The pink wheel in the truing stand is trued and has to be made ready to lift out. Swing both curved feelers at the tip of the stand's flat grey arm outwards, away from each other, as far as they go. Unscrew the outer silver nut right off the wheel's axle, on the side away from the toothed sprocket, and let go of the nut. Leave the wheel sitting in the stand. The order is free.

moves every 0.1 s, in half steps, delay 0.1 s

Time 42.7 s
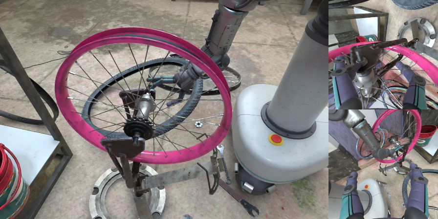C547 R542551414470547417413522544083t500450596i508549597m492549597e590499478 L500606360425564484566573483067t500527596i508437589m492462596e544526354

L448458507
L441492506
L477520504
L522526499
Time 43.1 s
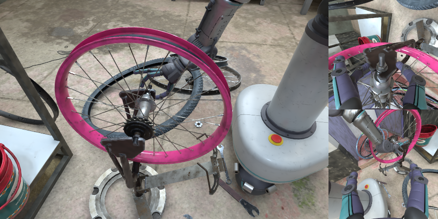C547 R542551414470547417413522544083t500450596i508549597m492549597e590499478 L492604361425564484566573483061t500527596i508437589m492473597e544526355

L539512496
L534498494
L532516495
L528532496
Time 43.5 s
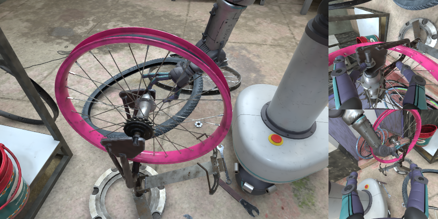C547 R542551414470547417413522544083t500450596i508549597m492549597e590499478 L498605361425564484566573483066t500527596i508437589m492463596e544525355

L506498499
L478454506
L448458507
L438488508
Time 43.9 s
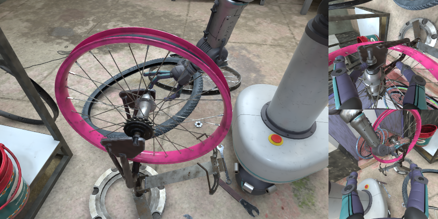C547 R542551414470547417413522544083t500450596i508549597m492549597e590499478 L494601361425564484566573483062t500527596i508437589m492471597e544522355

L455504506
hold
hold
hold
